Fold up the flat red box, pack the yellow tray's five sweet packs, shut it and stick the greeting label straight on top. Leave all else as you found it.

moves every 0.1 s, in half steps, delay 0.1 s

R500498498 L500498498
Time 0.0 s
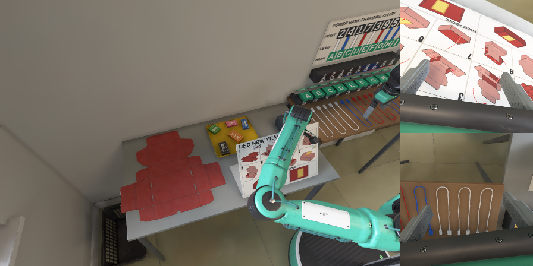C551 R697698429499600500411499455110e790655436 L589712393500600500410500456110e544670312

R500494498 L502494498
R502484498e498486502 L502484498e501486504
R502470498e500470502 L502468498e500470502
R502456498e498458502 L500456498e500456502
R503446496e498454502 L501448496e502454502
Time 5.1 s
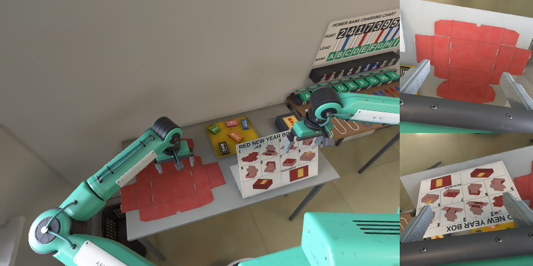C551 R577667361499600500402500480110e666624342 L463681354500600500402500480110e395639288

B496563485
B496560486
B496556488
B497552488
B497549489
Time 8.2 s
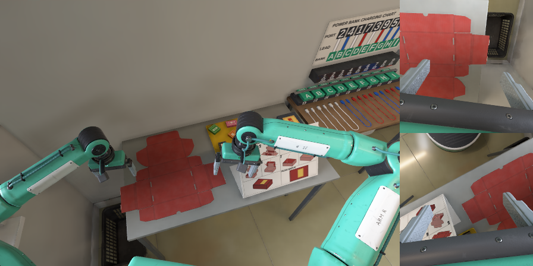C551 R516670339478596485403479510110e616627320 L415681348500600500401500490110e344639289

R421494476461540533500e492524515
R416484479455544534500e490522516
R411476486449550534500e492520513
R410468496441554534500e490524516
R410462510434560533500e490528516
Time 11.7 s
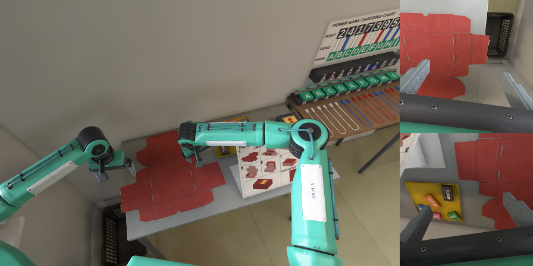C551 R494699380520596521408526470110e571631344 L415681348500600500401500490110e344639289

R508500487495510497500
R505498493498504498500
hold
hold
hold
hold
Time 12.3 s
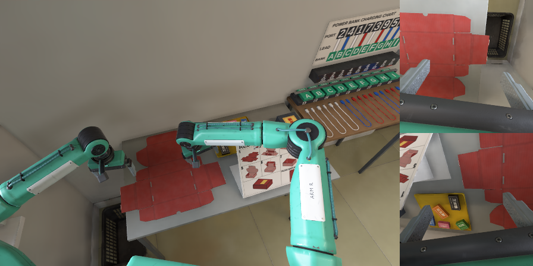C551 R495700378524596517407528475110e571631344 L415681348500600500401500490110e344639289

R504498497
hold
R504496497
hold
R504498497
hold
R502506502500500500472 L500504502500500500481
R502516512 L497514509
R502534528500500500460 L493530519500498500466
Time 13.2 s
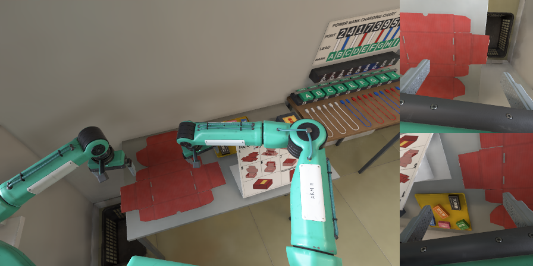C551 R495700378524596517407528475089e571632344 L415682349500600500401500490095e344640289

R505552544500500500473 L487548530500496500500
R505572560500500500466e476544512 L482568541500494500481
R506586574e466554514 L478584552502494502500
R505596580502500502466e461560512 L475592559502494502481
R507598580 L473596561500492502500
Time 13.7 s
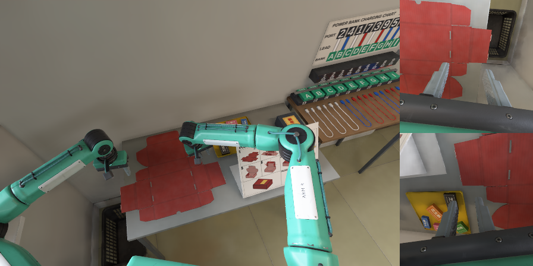C551 R496718393524596516407528476016e564644347 L410699360500600500401500486043e346647293

R506590576 L473596561500492500481
R505580568502500500500 L473596559502494500500e523536531
R504562552 L473594559502494502485
R503540534 L475592561502492502500
R503520520 L479586556
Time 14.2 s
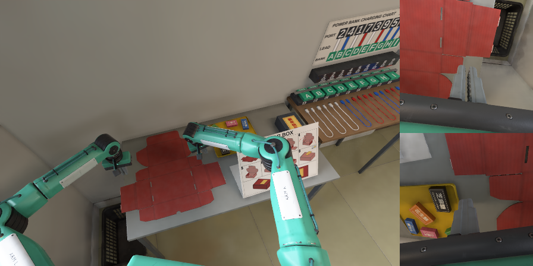C551 R496740411524596516407528476000e554658348 L402725377500600499402500479000e352658301

L481574546502494502500
L483556535
L490536526
L496520515502498500500
hold
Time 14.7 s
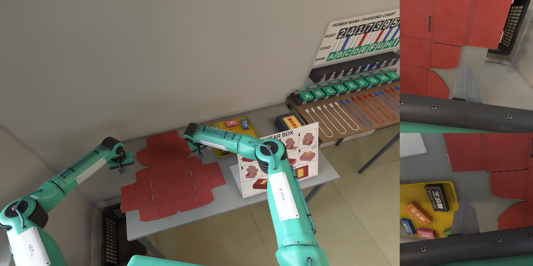C551 R496742413524596517407528476000e553659348 L398742387500600499403500475000e357665305

hold
hold
hold
hold
L504496497e507494507
L503494495
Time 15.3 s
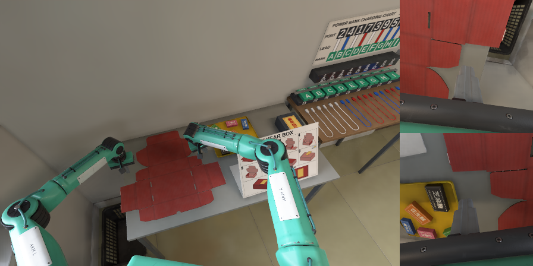C551 R497741413524596517407528476000e553659348 L398742387500600500403500475000e357665306

hold
hold
hold
R502514498 L502514498
R500532498 L500532498
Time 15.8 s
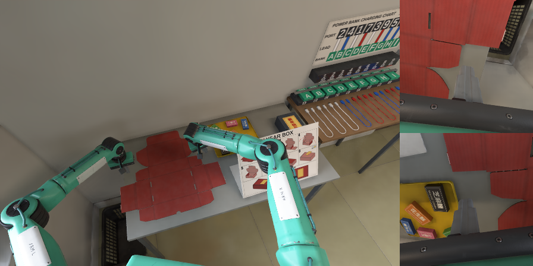C551 R497742413524596517407528476000e553660348 L398742387500600500403500475000e357665306

R497560496e473538496 L497558496
R497576496e465548495 L497576496
R495580495 L495580497
R497572494 L497570496
R499554496 L499552496
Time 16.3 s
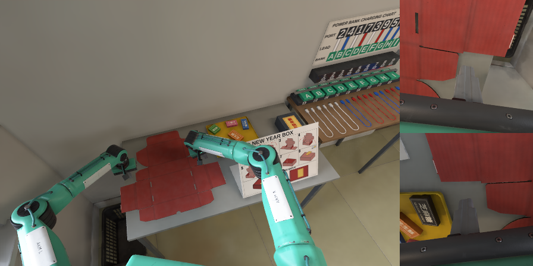C551 R495760413524596517407528476000e547671347 L397760387500600500403500475000e360674307

R502534498 L500534498
R501518492 L499518496
R498512486 L498510490500502500500
R494504475500502500500 L493502483500504500500
R487502459500504500500 L488500478500504500500
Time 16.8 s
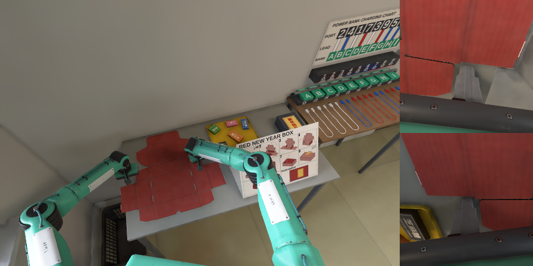C551 R495767411524595517407528477000e546674346 L396767386500600500403500476000e361677306

R484504450498506500500e502496500 L483500472500504500500
R484504448498506500500 L485500468500506500500e484492488
R481504446498504500500 L483500468e484492486
R483504446498504500500 L483500470500504502500
R483504446498506502500 L483500468498506502500
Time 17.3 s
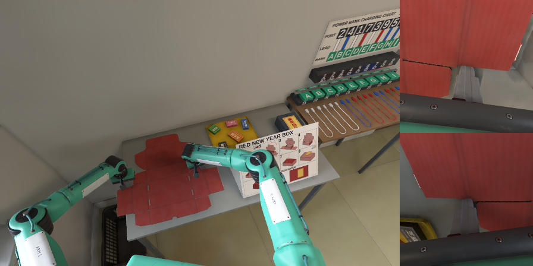C551 R491767401525595516406528481000e548672346 L392767379500600500402501479000e354674300

R483504444498506502500 L483500468498506500500
R481504444500504500500 L483500468500506500500
R481504444498504500500 L483500468
R481504444496506501500 L483500468498504500500
R483504444e490500500 L483500470498506500500
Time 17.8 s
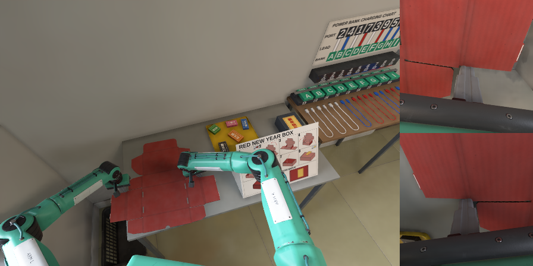C551 R486767388525595516405528485000e549672346 L387767372500600501401500484000e349673294

R484504448498504500500 L483500470
R484504450498506500500 L483500470500504502500
R487504456 L491496479500504500500
R491502469 L494494487
R500500486 L497492494500502500500
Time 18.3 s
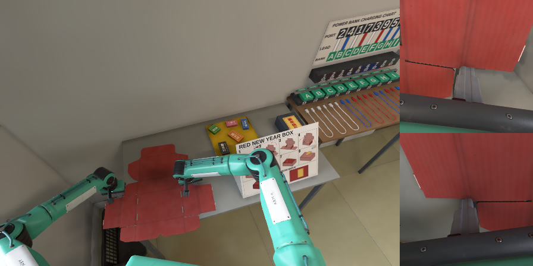C551 R482767378527595515405528489000e548671346 L383768365500600500401500488000e345672289

R504492497 L496488503500502502510
R508478497500502502500 L499476508500500500508
R504464489505500503500 L508464511500500500509
R491466459513498506500 L532464513498500500500
R478478427520496511500e507478503 L560474519496500501514e527496540
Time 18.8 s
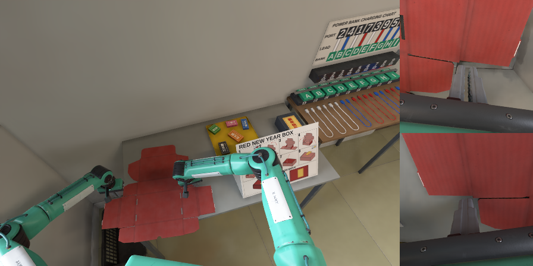C551 R482762375525595517404527490000e551667347 L383762367500600500401500489018e346671290

R472490403527496514500 L583488525494500501500e544502558
R469496394529496514500 L594494530494500499513e552510563
R464500388529496514500 L600498529494500499500e559514564
R464500386531496515500 L598500529496500499507e562518561
R466500386531496515500 L595502527496500501500e566518558
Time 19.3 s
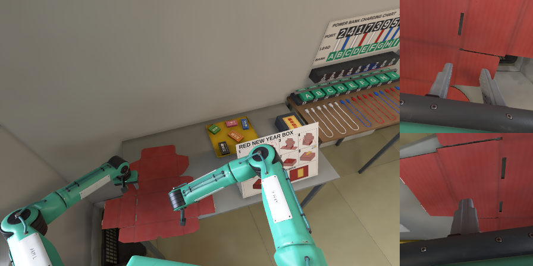C551 R474760349512590541402517491000e545667347 L406760374501600495401500489050e359673305

R466498386531496515500 L591504526496500501500e570516558
R466498388530496513500 L570512519496500501500e557516542
R466498388530494513500 L545520513e543518528
R464498388531494515500 L521526505
R465502392531496515500 L508522499
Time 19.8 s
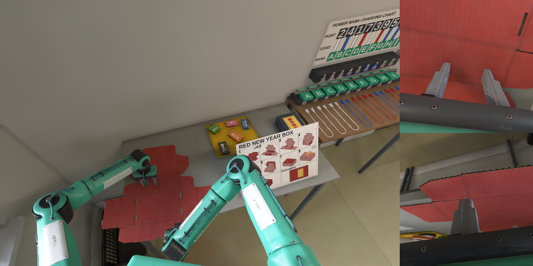C551 R464760319498576565401506490000e523680340 L424764380500600491401499489050e371677314

R472514413526498512500e439584447 L502516498
R476526441522498509500e474592449 L502510498
R486544474517498505500e505590457 L502510500500500500500
R489554496512498502500e518580463
R492546503508500501500e520558473
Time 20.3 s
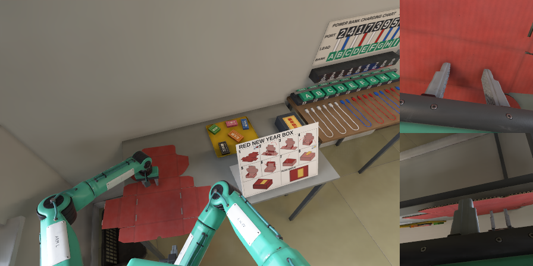C551 R457767303491560579401500489000e516703327 L424767379501600492401500489050e371678314

R494530503506500501500e513536482
R498514502e507516493
hold
hold
hold
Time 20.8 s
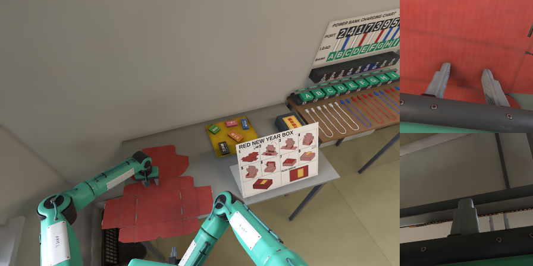C551 R456773304491557581401500489000e517708324 L424767379501600492401500489050e371678314

R502500500
hold
R502502502
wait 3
R501500508e511502502
R503504520e523506504
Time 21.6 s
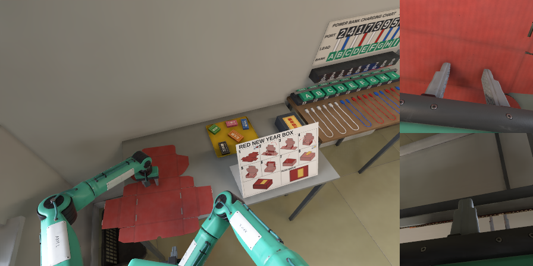C551 R456773304491557581401500489000e518708325 L424767379501600492401500489050e371678314

R504506536e534506509
R504506548e533498515
R501498546
R500486536
R499472520
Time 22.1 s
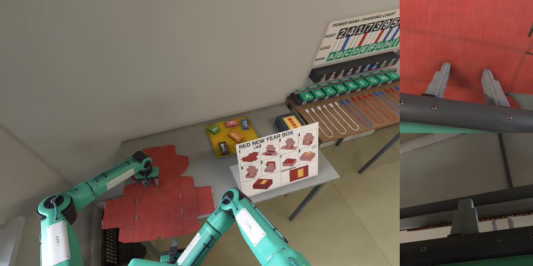C551 R456773315491557581401500489000e525707328 L424767380501600492401500489050e371678314

R500460510
R499446508e501468520
R500434512e502460524
R499424518e506456525
R500418522500500498500e505442532
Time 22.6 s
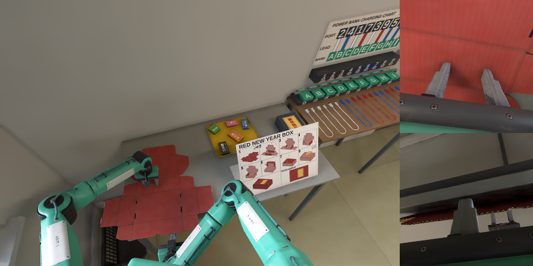C551 R456758318491558581401500489000e526698333 L424766380501600492401500488050e371678314

R497412531496500499500e508432535
R496412539494500499500e518434534
R496414551494500499500e529438532
R495418559492500499500e535438529
R494424566490500500500e539440526
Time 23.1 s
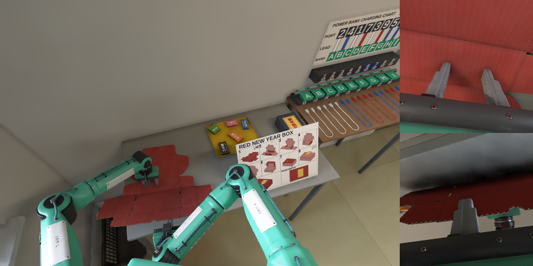C551 R455736329491562578401500489000e531682342 L424766380501600492401500488050e371678314

R493430572490500500500e540444522
R492440578492500499500e539450518
R494448576492500499500e537456514
R496462561494500501500
R498476539496500501500
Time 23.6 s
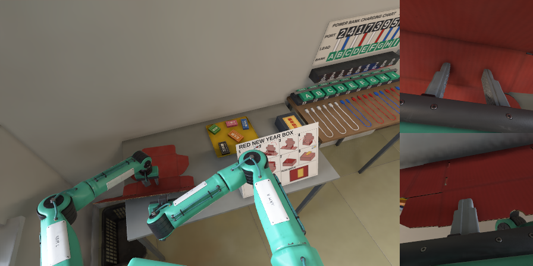C551 R453721348492569572401500489000e541669346 L424766380501600492401500488050e371678314

R500498502500500500500
R505518467504500501500
R508542434508500501500e472532490
R511558415512500502500e459544484
R512574409512500502500e452558477
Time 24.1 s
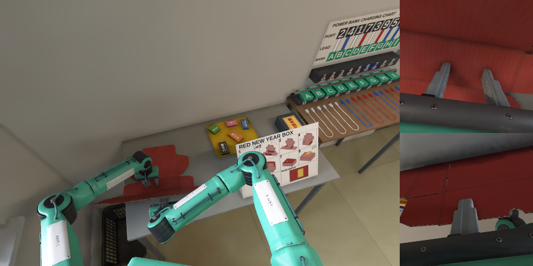C551 R454728338491566575401500488000e536675344 L424767380501600492401500488050e371678314

R513586415512500500500e453570471 L501508496498500500509
R511596427512500500500e456574466 L501502496
R508604438511500502500e464574463 L503492491500500502522
R508610450506500501500e474570462 L503474479
R506608461e482564462 L500456464502500500517
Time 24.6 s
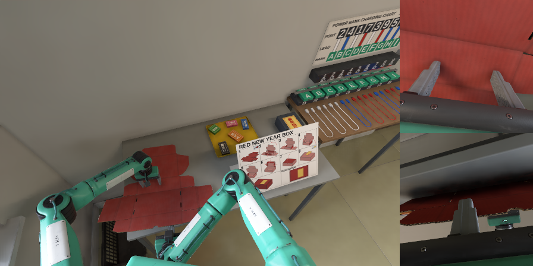C551 R456755320491558581401500489000e525694335 L424765378501600492401500488080e370676313

R504586473500500500500e491550471 L495458442504500499500
R503560483e497534480 L490470423508500501503
R503530491 L490486412509500503500
L490500414508500501500
R504500499 L495520432
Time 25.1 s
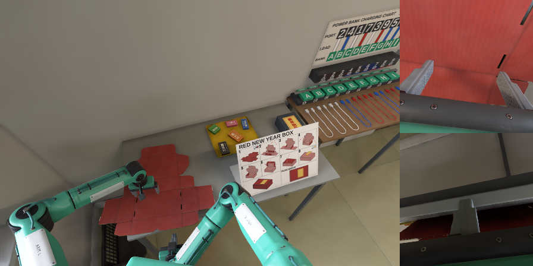C551 R456768316491558581401500489000e524702331 L421759359500600499401500488100e355672302

L499534454502500500500
L502538475e502512498
L502536488
L501526496
L502518498
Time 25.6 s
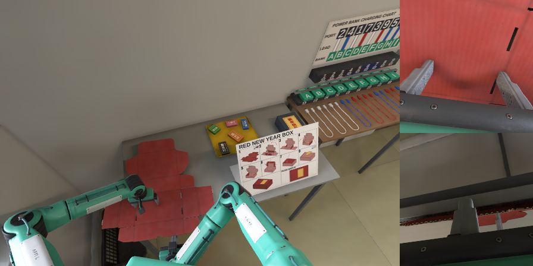C551 R456769316491558581401500489000e524702331 L421767353501600500401501488099e354675299

R502488502 L502516498
R505476507
R505460517
R504450528498500500500e516464526
R500450540496500501500e521456529
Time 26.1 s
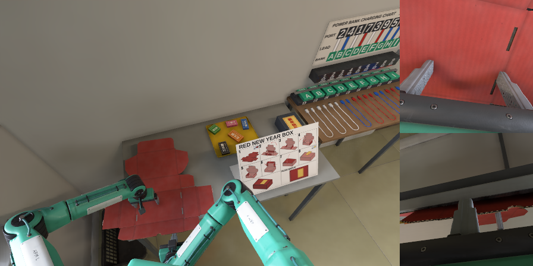C551 R457762319491559580401500488000e526698334 L421767353500600500401501487099e354675299

R498456551494500499500e525456528
R495470559490502500500e530460526
R494482564488502500500
R494496566488500498500
R494508566486500498500
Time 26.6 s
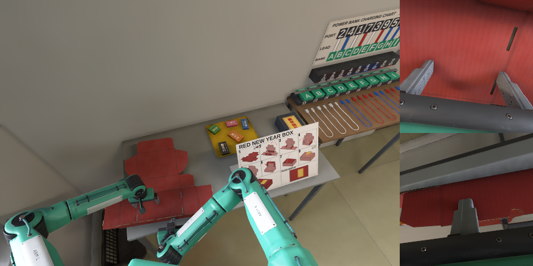C551 R455756333492567574401500489000e534689340 L421767353500600500401500487099e354675299

R495516558486500498500e528482512
R497520547486500498500e520486509
R499522531490500500500
R499522518
R502520510498500500500
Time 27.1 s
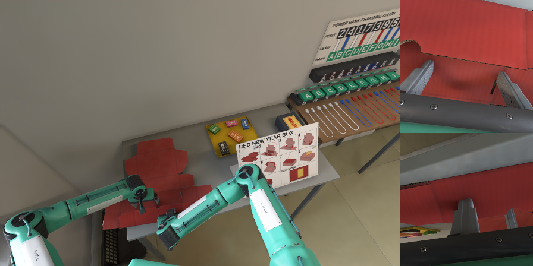C551 R454759342492574567401500489000e538687341 L421767353500600500401501487099e354675299

R502522510
R501522508
hold
hold
hold
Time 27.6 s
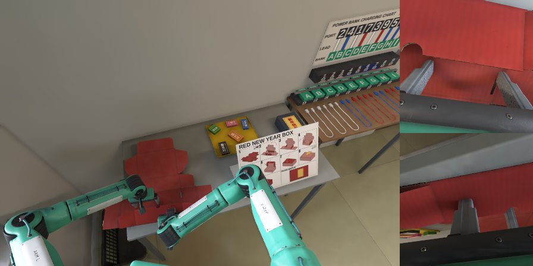C551 R454760343492574567401500489000e538687341 L421767353500600500401500487099e354675299

hold
hold
hold
hold
hold
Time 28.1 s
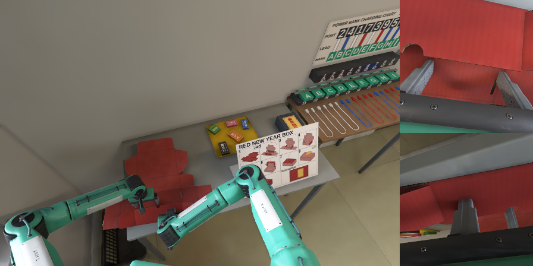C551 R454760343492574567401500489000e538688341 L421767353500600500401500487099e354675299

hold
hold
hold
hold
hold
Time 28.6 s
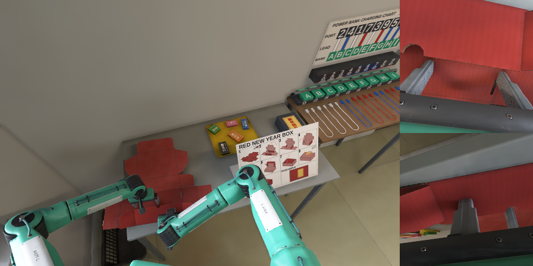C551 R454760343492574567401500489000e538688341 L421767353500600500401500487099e354675299

hold
hold
hold
L499508496500504500493
L498496498500504500460
